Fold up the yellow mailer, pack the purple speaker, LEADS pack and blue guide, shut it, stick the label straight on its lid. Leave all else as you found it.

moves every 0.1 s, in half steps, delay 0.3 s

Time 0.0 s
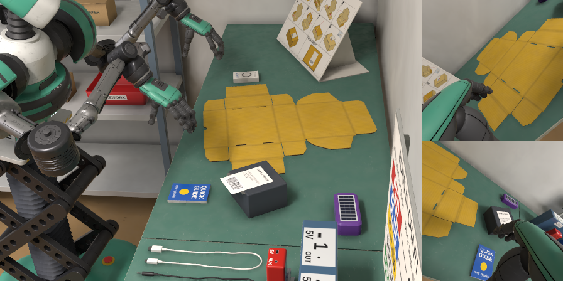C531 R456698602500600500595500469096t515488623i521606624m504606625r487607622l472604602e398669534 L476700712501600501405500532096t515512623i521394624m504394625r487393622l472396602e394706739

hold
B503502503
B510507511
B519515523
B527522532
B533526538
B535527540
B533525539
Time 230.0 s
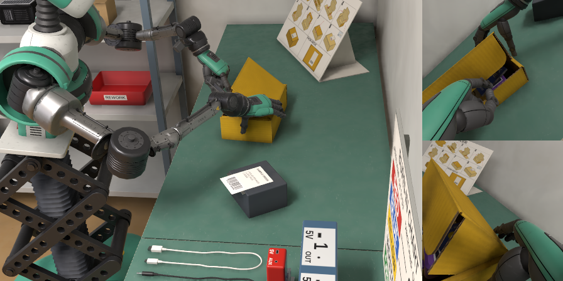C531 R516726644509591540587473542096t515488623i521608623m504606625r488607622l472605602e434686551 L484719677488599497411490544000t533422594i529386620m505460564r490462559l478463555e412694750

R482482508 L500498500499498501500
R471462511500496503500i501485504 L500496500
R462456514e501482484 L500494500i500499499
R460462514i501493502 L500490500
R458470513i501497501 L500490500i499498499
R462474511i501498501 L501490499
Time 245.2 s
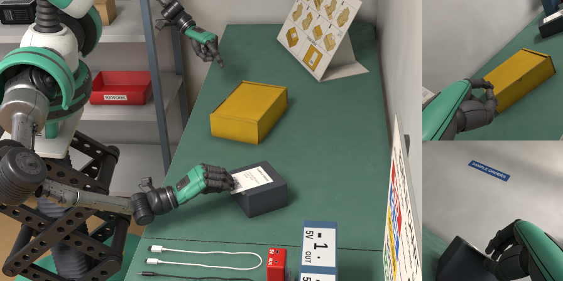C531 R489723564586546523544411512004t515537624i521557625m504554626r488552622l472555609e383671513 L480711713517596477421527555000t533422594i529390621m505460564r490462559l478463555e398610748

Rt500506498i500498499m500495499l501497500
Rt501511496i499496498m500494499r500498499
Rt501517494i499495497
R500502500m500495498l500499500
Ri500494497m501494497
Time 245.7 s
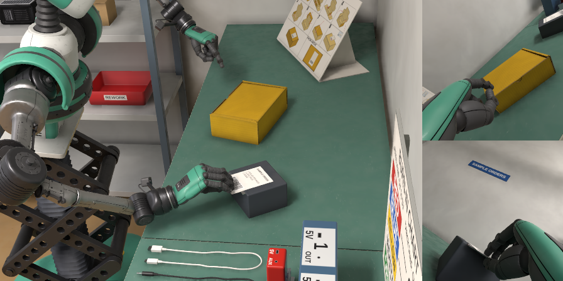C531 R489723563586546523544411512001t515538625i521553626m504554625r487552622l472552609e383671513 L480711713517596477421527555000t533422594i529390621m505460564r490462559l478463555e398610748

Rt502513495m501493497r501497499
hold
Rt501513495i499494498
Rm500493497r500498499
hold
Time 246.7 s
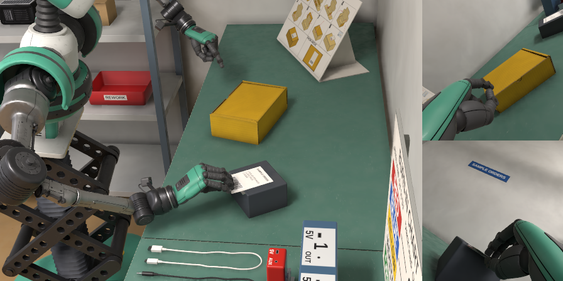C531 R489722564586545523544411512000t515541624i521553625m504553626r487552621l472550609e383671513 L480711713517596477421527555000t533422594i529390621m505460564r490462559l478463555e398610748

R491450498
R490450496
R486442495
R481432494
R478426491t501511496e459444500
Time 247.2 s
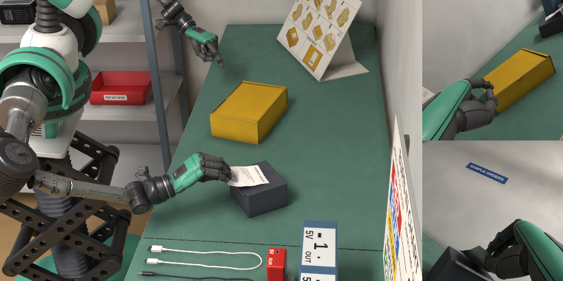C531 R488712563586546523544411512000t515542624i521553625m504552625r488550621l472550609e379663511 L480711713517596477421527555000t533422594i529390621m505460564r490462559l478463555e398610748

R478430491
R484452494
hold
hold
hold
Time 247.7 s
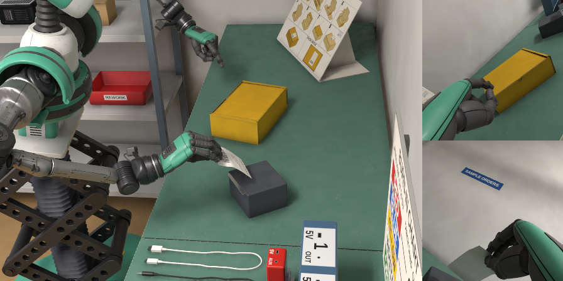C531 R484696561586546523544411512000t515542624i521553625m504552625r488550621l472550609e372652511 L480711713517596477421527555000t533422594i529390621m505460564r490462559l478463555e398610748

hold
hold
R500498500t501510496m501494496
hold
hold
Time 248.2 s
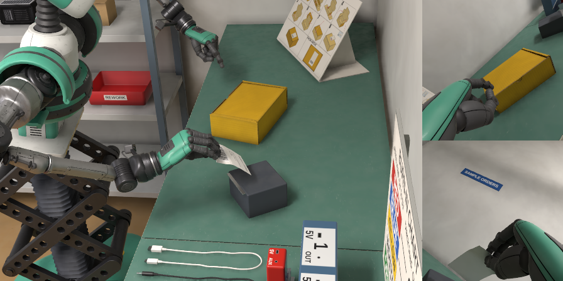C531 R483696561586546523544411512000t515542624i521553625m504552625r488550621l472550609e370650512 L480711713517596477421527555000t533422594i529390621m505460564r490462559l478463555e398610748

hold
L504496501501500499500
L513492504504498493500
L526486507505498488500
L534482510506496484500
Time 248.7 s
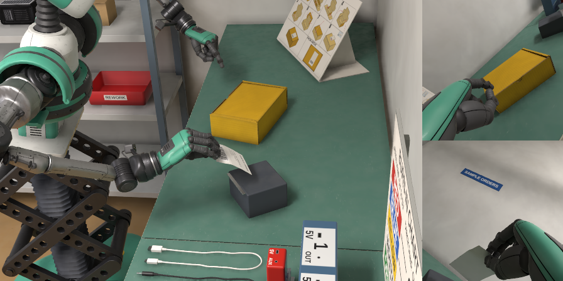C531 R483696561586546523544411512000t516542623i521553625m505551625r488550621l472550609e370650512 L480711713517596477421527555000t533422594i529390621m505460564r490462559l478463555e398610748

L545474517510494480500
L550468519512492475500
L556460525513490474500
L559454530516488474500
L561446534517486472500
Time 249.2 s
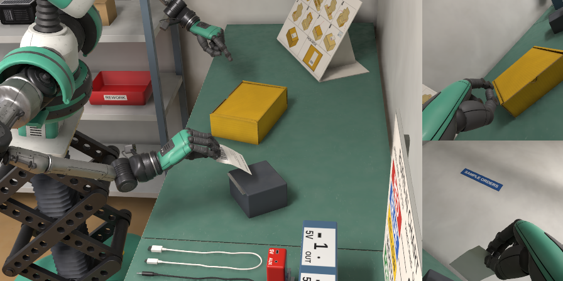C531 R483696561586546523544411512000t516542623i521553625m505551625r488550621l472550609e370650512 L490706717532594485423535554000t533422594i529390621m505460564r490462559l478463555e394617754

L560440539519486474500e478576539
L556436543516484477500e482586538
Rt500510497i500493497 L550436546516484482500e484596535
L542436546516484485500e493606529
L532442545515486489500e504614520
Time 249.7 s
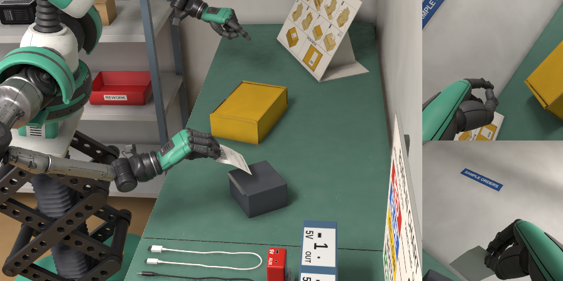C531 R483696561586546523544411512000t516542623i521553625m505551625r488550621l472550609e370650512 L506692726552585503426544551000t533422594i529390621m505460564r490462559l478463555e388633763

L524444541511488494500e513614512
L516452533508494500500e524614500
L507462525506500505500e531612490
L502486521502506513500e542610478
L502532518490510523500e550606467
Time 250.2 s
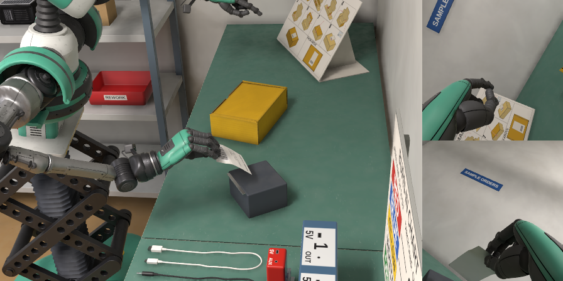C531 R483695561586546523544411512000t516542624i521553625m505551625r488550621l472550609e370650512 L515677737557580518424544548000t533422594i529390621m505460564r490462559l478463555e390660768

L506578508481514532500e553602457
R500500500 L511590491480516531500e559592448
L516570471484518523500e563580441
L518552454487518518500e567568434
L519538441489520515500e568556429
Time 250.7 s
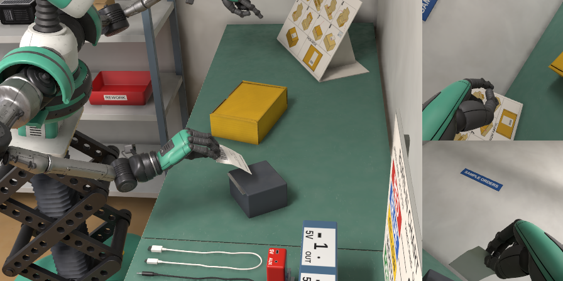C531 R483696561586546523544411512000t516542624i521553625m505551625r488550621l472550609e370650512 L515685739544589508421534551000t533422594i529390621m505460564r490462559l478463555e399682761

L517528434491520513500e566544428
L514522429491522513500e561534428
L512518424492522512500e557524430
L510514425493524510500e551516433
L507510428495522509500e544510437
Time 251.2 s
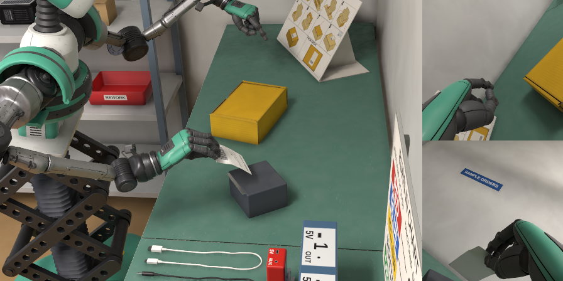C531 R483696561586546523544411512000t516542624i521553625m505551625r488550621l472550609e370650512 L519697725530595492426529561000t533422594i529390621m505460564r490462559l478463555e415698745

L504506433496520507500e539506443
L500502441496518507500e532502451
L499500450497516506500e525500461
L500498462497512503500e519498471
L499498475499508501500e513500480
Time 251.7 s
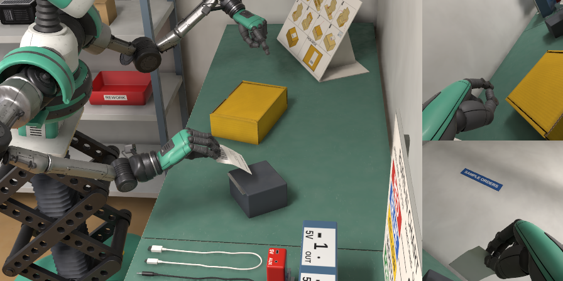C531 R483696561586546523544411512000t516542624i521553625m505551625r488550621l472550609e370650512 L521699705519596482438526574000t533422594i529390621m505460564r490462559l478463555e429703726

L498500487499506501500
L498500496
hold
hold
B500502499
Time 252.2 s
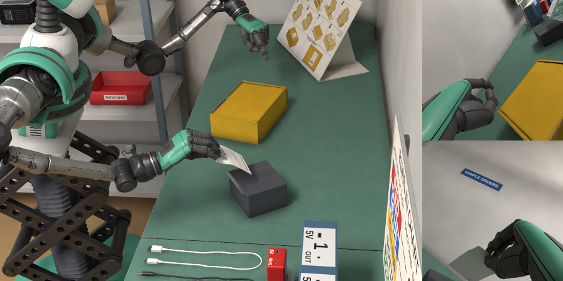C531 R483696561586546523544411512000t516542624i521553625m505551625r488550621l472550609e370650512 L520699699516597479443526578000t533422594i529390621m505460564r490462559l478463555e432702721

B498508496
B496518491
B493529486
B491540481
B490548477
B489553474
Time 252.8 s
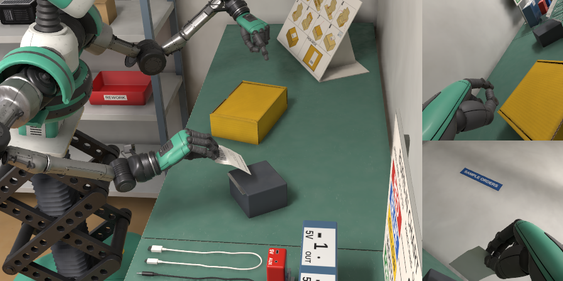C531 R481696563586546522544411510000t516542624i521553625m505551625r488550621l472550609e366650518 L521699700515597479444526579000t533422594i529390621m505460564r490462559l478463555e432702726

B489555473
B488556472
B489554473
B489549476
B491542480
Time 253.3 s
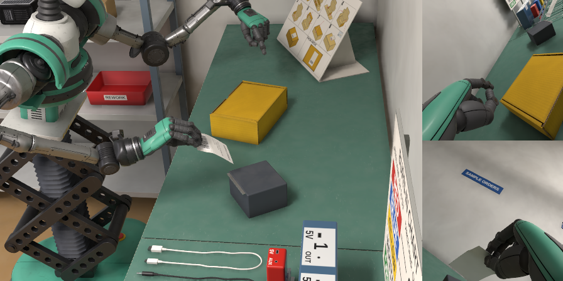C531 R471696577588546516545411508000t516542624i521553625m505551625r488550621l472550609e354650538 L521699712514597478450526583000t533422594i529390621m505460564r490462559l478463555e434702742

B493533484
B495522489
Rt501509497m500493496 B498510495
hold
hold
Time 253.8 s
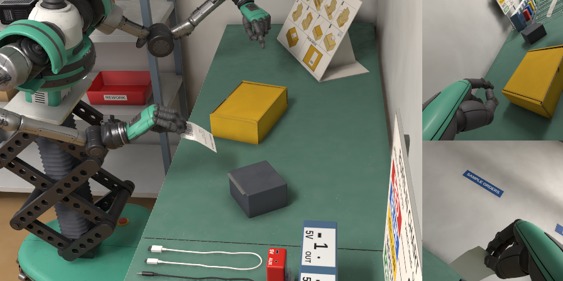C531 R462695594589546508545411504000t516542624i521553625m505551625r488550621l472550609e342650565 L522699723512596476457526586000t533422594i529390621m505460564r490462559l478463555e439702760

hold
hold
hold
hold
hold
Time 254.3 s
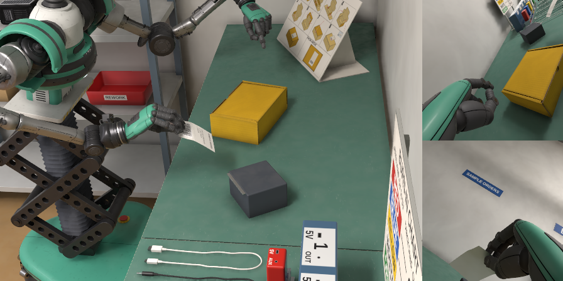C531 R462696593589546508546411503000t516541624i521553625m504551624r488550621l472550609e342650565 L523699723512597477458526587000t533422594i529390621m505460564r490462559l478463555e439702761

R522500542497510500500 L502506489500504500500
R543498586494522500500 L506514479499508499500
R557498615494526500500 L509518473499510499500
R556500614493528502500 L512518473497510500500
R556500614493528502500 L510516474497510500500
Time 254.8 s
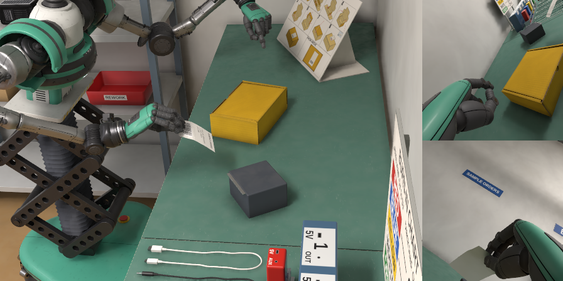C531 R464695599589545504545411503000t516541624i521553625m504551624r488550621l472550609e346657564 L523700722511597476459526587000t533422594i529390621m505460564r490462559l478463555e440702760

R554502612492528503500e633630544 L509518473499510499500
R555500611490528502500e639620568 L507518474500510500500
R555500611490526502500e638606592 L509516473500510500500
R555500611492526500500e628590609 L509516476499510499500
R553502608494524500500e617570618 L507518474499510499500
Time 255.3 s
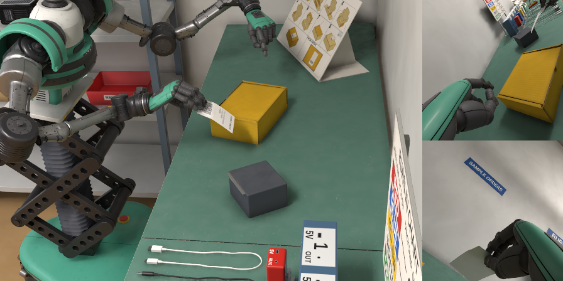C531 R477696623587546482547412497000t516541624i521553625m504551624r488550621l472550609e369682567 L525704715510596474466528590000t533422594i529390621m505460564r490462559l478463555e441701757

R549500603494522500500e600548622 L506516476499510499500
R546506597494520500500e584534618 L505516477497508500500
R543508589494516500500e568518612 L506514479497506500500
R540512583497514500500e554510604 L506516481499506499500
R537512575497510500500 L505516483500506500500
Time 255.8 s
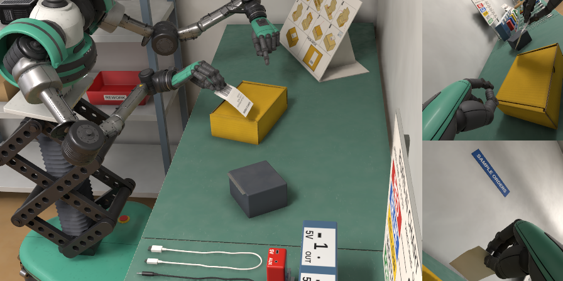C531 R491696648580545460546412492000t516541624i521553625m504551624r488550621l472550609e400703594 L527709709507596473475528593000t533422594i529390621m505460564r490462559l478463555e443699753

R535514571497508500500 L504516484500506500500
R534516564497506500500 L504516484
R531516558500506500500 L505514486499502499500
R517510538
R505504515
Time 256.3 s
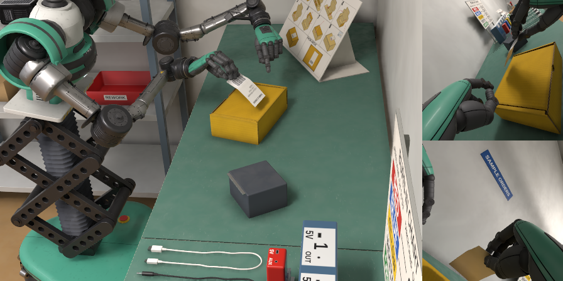C531 R502700670574544448545411490000t516541624i521553625m504551624r488550621l472550609e415705624 L528713703505596472480529594000t533422594i529390621m505460564r490462559l478463555e445697750

hold
hold
hold
hold
hold
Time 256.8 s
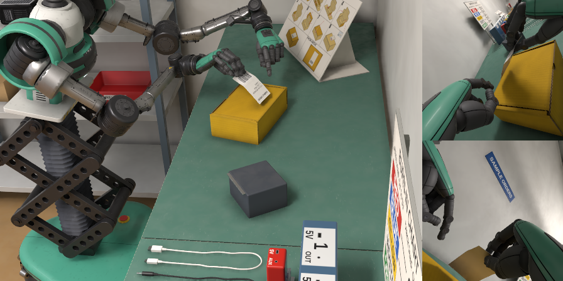C531 R505702676573544447545412489000t516541624i521553625m504551624r488550621l472550609e416705630 L528715702506596471481529594000t533422594i529390621m505460564r490462559l478463555e445697749

R501498501 L499500501
hold
hold
hold
R497512497500496500500 L498502493
R495522493500494500500 L498506485
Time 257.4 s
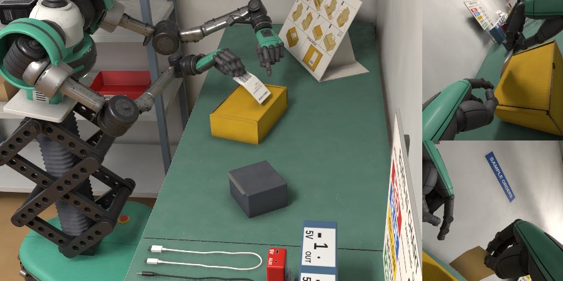C531 R505702676573544447545412489000t516541624i521553625m504551624r488550621l472550609e416705630 L528715702506596471481529594000t533422594i529390621m505460564r490462559l478463555e445697750

R495524493500494500500 L495510476
R496520499e498502493 L493510475
R493520505 L492510473
R488520508500500503500 L490510472
R483526509502500504500 L487512469e493510496
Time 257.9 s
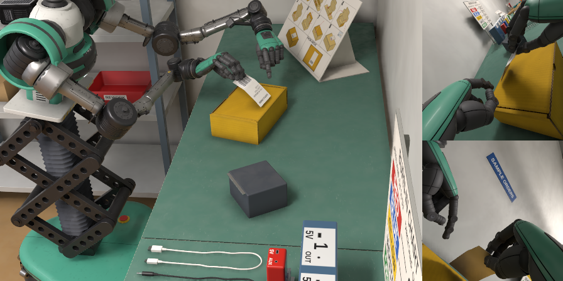C531 R505705676574544449546412490000t516541624i521553625m504551624r488550621l472550609e415706628 L528716700506596471481529594000t533422594i529390621m505460564r490462559l478463555e445698748

R482532508503500506500t500510497 L487512467e494510503
R486536506503500506500 L486514468e493510502
R490534505503500506500 L486514468500500500500e493514493
R494520503 L489508479
L495504490
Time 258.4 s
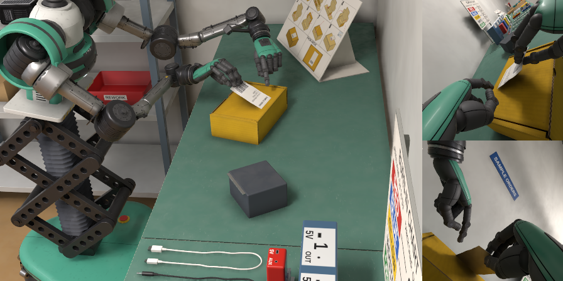C531 R502711677574546450548413490000t516541624i521553625m504551624r488550621l472550609e413708628 L525719692506596471481529594000t533422594i529390621m505460564r490462559l478463555e443700747

R500500500
hold
hold
L494512480e497502506
L489526465e494506503
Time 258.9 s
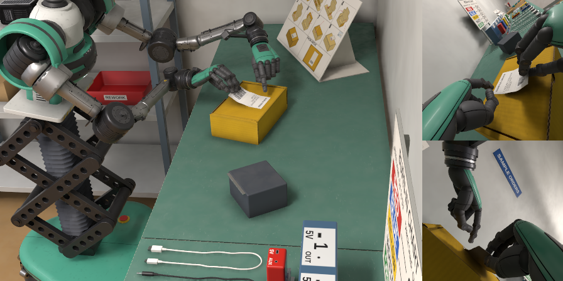C531 R500716678572548451550414489000t516541624i521553625m504551624r488550621l472550609e412709629 L523721688506596471481530594000t533422594i529390621m505460564r490462559l478463555e442702746

L489532465e494510497
L493526478500500500500
L495516490
Rt500507497i499494497m500495497
R500496500t500503499i500498499m500498499 Li499503501
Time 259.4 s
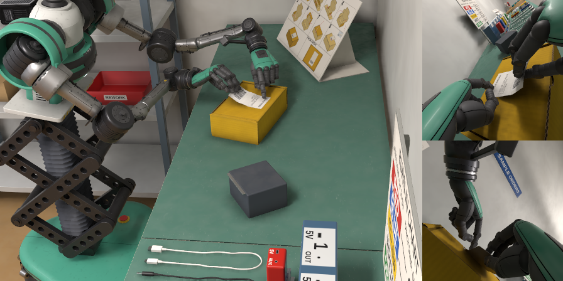C531 R500716678572548451550414489000t516541624i521553625m504551624r488550621l472550609e412709629 L522725683506596471481529594000t533422594i529390621m505460564r490462559l478463555e441703746

Rt500499500i500501500m500501500r500501500l500501500
R500494500501500501500t500499500i500502500m500502500r500502500l500502500 Li499504502
R501496499t500498500i500502500m500503500r500503500l500503500 Li499505502
R501496499t500498500i500503500m500503500r500503500l500503500
R501496499t500493500i500506501m500506501r500508500l500505500 Li499505502
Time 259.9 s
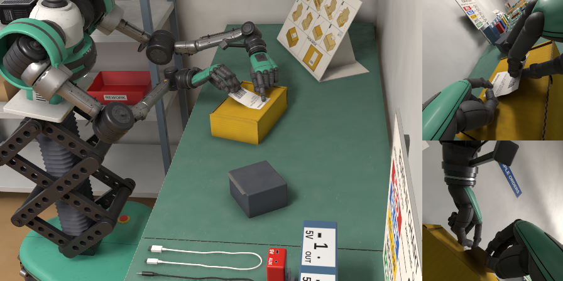C531 R501716678572548451550414489000t516540624i521554625m504552624r488550621l472550609e412709629 L521726682506595470481530593000t533422594i529388620m505460564r490462559l478463555e440704746

R503496500500500503500t499490500i500507501m500508501r500509501l500511500 Li499505502
R500496500t499490500m500507501r500509501 Li499506502
R488496508502500504500t498492499l500507500
R472498515505500507500m500502500l500504500
R453500527506500511500t497498499 Li499506502
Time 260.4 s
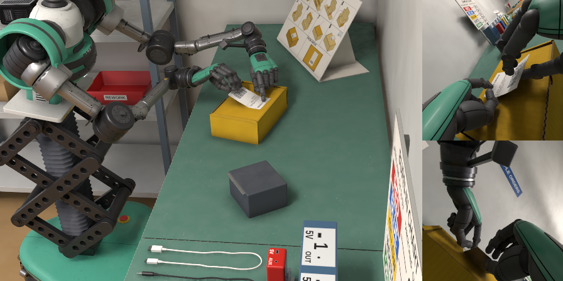C531 R501715678572549451551415488010t517534624i521560625m504558625r488558621l472557609e412709629 L521726682506595470481531593000t533422594i529388621m505460564r490462559l478463555e440704746

R441500535508500512500t497500500
R439506534506500514500t498502500e488512513 Li497505502
R453512525506500514500t500504501
R474510514
Rt501503500
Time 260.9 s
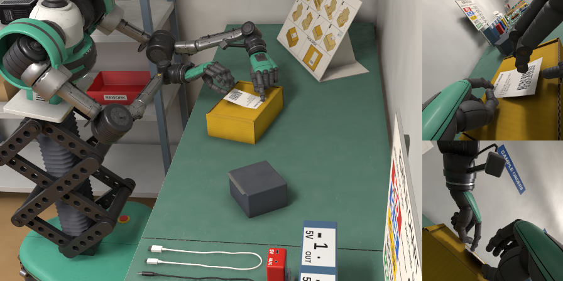C531 R492715683568557453557419484021t514527624i521563626m504563625r488563622l472565609e410712631 L521726681506595470482531593000t533422594i530390621m505460564r490462559l478463555e440704746

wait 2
R500500500
R499504499 Li497506502
R489520498 L499506501
R481540494 L496506502504498501500
R483558489501500501500 L496504502
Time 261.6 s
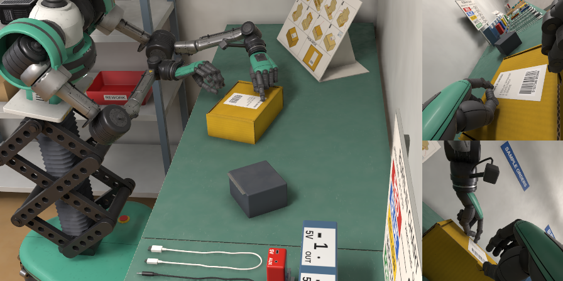C531 R486717685565561455561423483017t515531624i521563626m504563625r488563622l472565609e409713632 L521726681506595470482531593000t533422594i529390621m505460564r490462559l478463555e440704746

R491562486502500504500 L497504500
R502550486 L496504502i499506503
R509532487 L492504503
R507514493 L478504509i501505502
L462506514503504500500i501504502
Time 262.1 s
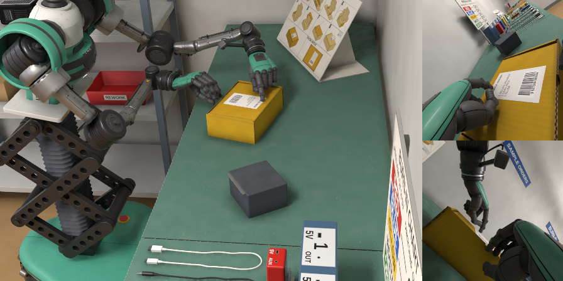C531 R483727684564562455562423482017t515531624i521563626m504563625r488563622l472565609e405716630 L520726681506595470481530593000t533422594i527390621m505460564r490462559l478463555e440705746

R503502497 L453506519503506500500i502506502
Rm500502501 L451506520503506503500i502506502
L451504523503506503500i502507502
Rm499503501 L451506523501508501500i502506501
L453506525503508500500i502505501
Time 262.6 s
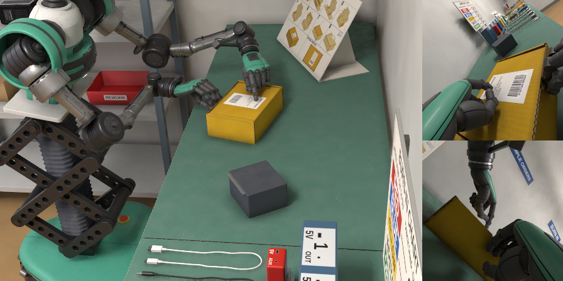C531 R484731682564562455562424482016t515531624i521563626m504561625r488563622l472565609e403717629 L514726684506595470482530594000t533422594i527389622m505460564r490462559l478463555e435709750

L453506525i502504501
Rm500504501 L456506524503506503500i502503501
L461506521503506503500
L476506514
L488504508503504500500
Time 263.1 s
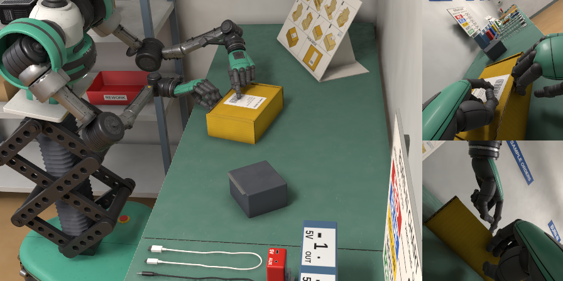C531 R484731682564562455562424482016t515531624i521563626m504561625r488563622l472565609e403717630 L503726689505595470486530594000t533422594i529392622m505460564r490462559l478463555e427715756

Rm499505502
Li501504501
hold
hold
R487492499e503498494 L503484506501498501500i500504501
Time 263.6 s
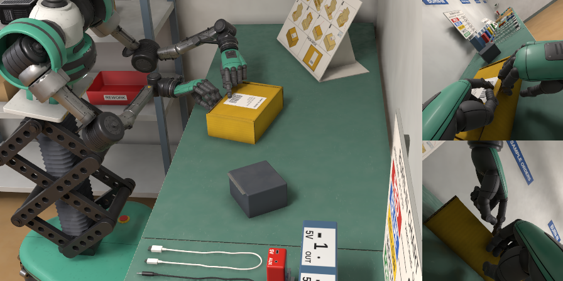C531 R484731682564562455562424482016t515531624i521563626m504562625r488563622l472565609e403717629 L497726692504595470489530595000t533422594i529390621m505460564r490462559l478463555e424717759

R470484500t500497500i500503499m500508501r500503500l500503500e500500489 L509464511501496501500
R459468489501498501500t500491500i500509500m500510500r500508500l500508500 L519446523501490499500i499501501
R455454472500494500500t500486500i500514500m501511499r500511500l500513500 L525442534501486499500i499497500
R456442459500492500500t500486500i500514500m500510499r500512500l500514500 L530440541500484500500i499497499
R457440455500494500500t500499500i500501500m500498499r500501500l500501500e479500443 L533442541500484500500
R461438453500494500500t500498500i500501500m500500499r500503500l500501500e464508451 L533444538500484500500
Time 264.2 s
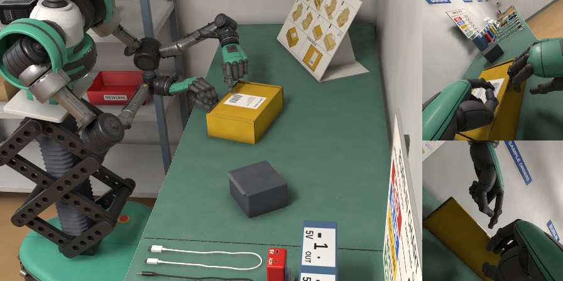C531 R478727681564563456563424483029t515526624i521568625m503571626r488568622l472570609e402717624 L500719696505596471484530594000t533422594i529393622m505460564r490462559l478463555e427714761

R464436451500492500500t501494500i500505500m500505500r500507500l500505500e461508451 L534446537500484500500i500499500
R465432446499492499500t500486500i500513500m500514500r500514500l500514499e469496445 L534446534500484500500
R468432443499492499500t500483500i500517500m500517500r500516500l500515498e481484439 L535448533500484500500
R469430442499494499500t500487500i500513500m500513500r500513500l501510498e483476438 L535448533500484500500
R472436445500494500500l500506498e483474441 L532452530500486500500
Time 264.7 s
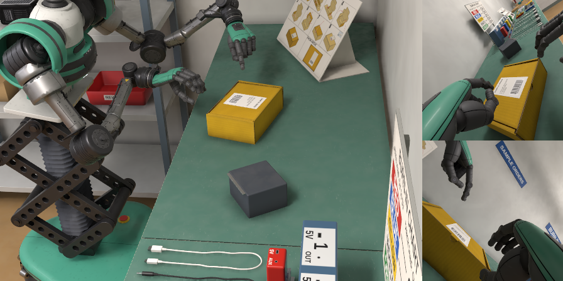C531 R468711670567563461564424487049t515515624i521579625m504579625r488579622l472582610e395717610 L508705705509596472471530591000t533422594i529390621m505460564r490462559l478463555e433708764

R482456464500496500500l500502499e489482462 L521468519
Re496494483 L509488508501496499500
R499498499
hold
hold
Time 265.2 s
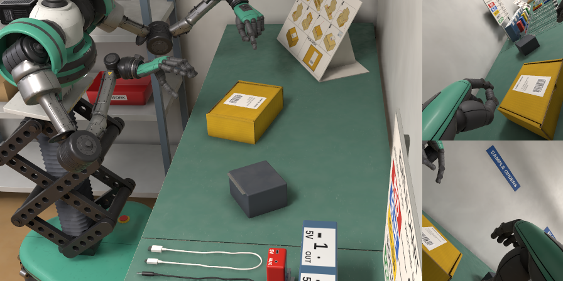C531 R462697658569563465564424491079t515500624i522594626m504594625r487594622l472595607e392713599 L516695712511596473462530588000t533422594i529390621m505460564r490462559l478463555e437703765

hold
hold
L499500499
hold
L499500499
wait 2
Lt500502502
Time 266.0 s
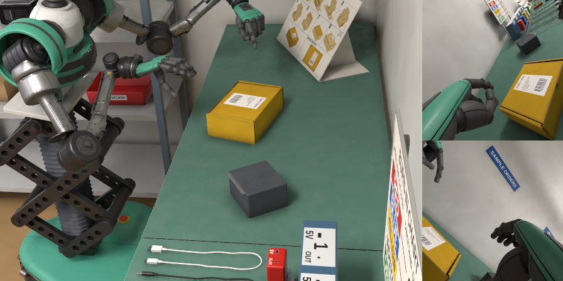C531 R462697658569563464564424491080t515500624i522594626m504594625r487595622l472595607e392713599 L516695712512596473461529587000t533422594i529390621m505460564r490462559l478463555e437703765

Lt498515516i498501501m500502512r500502504l501500501
Lt493544531i495503502m500490540r500504524l502504513
Lt488571529i493504502m499459557r498475557l500494539
Lt487569515m499435547r497440558l496461552
Lt488551500i497502501m499444522r498429536l492430533
Lt492527495m499469503l496443511
Lm500489499
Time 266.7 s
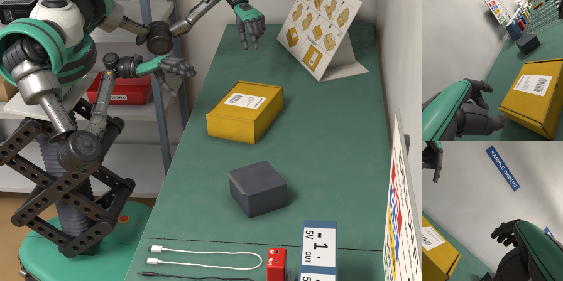C531 R462697658569563464564424491080t515500624i522594626m504594625r487595622l472595607e392713599 L516695712512596473461529588061t523486628i522393623m505426622r488444615l477458594e437703765

Lr500493498l500492496
Ll499494497
hold
hold
hold
